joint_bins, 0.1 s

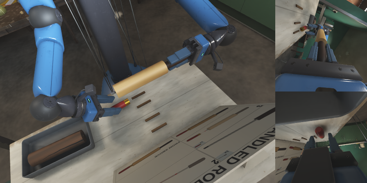R joints 22 8 75 43 -99 71, 455 -205 38, 3 72 -70, -100 4 0, 48. L joints 4 19 50 86 -98 169, 492 26 135, -8 -100 -1, 19 -3 98, 26. Torso joints 759. Base. Camera 779 -218 541, -53 19 -83, 53 84 -14

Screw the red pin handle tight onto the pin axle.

128 129 123 128 131 125 131 128 128 128 128 128 128 0 128 128 128 128
